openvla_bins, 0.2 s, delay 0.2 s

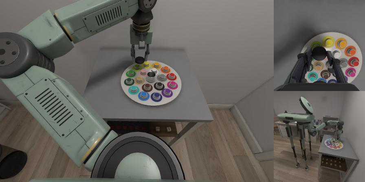R 15 -163 545, -1 50 87, 100 -1 2, 45. Base. Head 1 53. Camera 1225, 0 -60 -80

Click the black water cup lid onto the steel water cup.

142 145 116 128 128 128 76 128 128 128 128 128
